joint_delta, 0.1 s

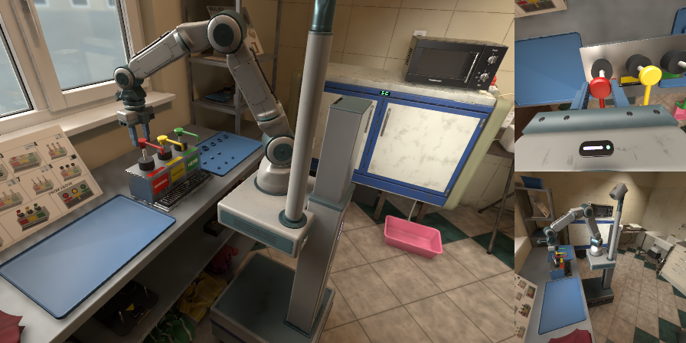R joints -36 22 -14 99 6 59 19, 505 215 1047, 0 1 -100, 2 -100 -1, 38. Torso joints 526. Base. Camera -289 777 1483, 41 -74 -52, -86 -51 5

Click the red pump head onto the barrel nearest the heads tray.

R502499501503494499487462 B500500500
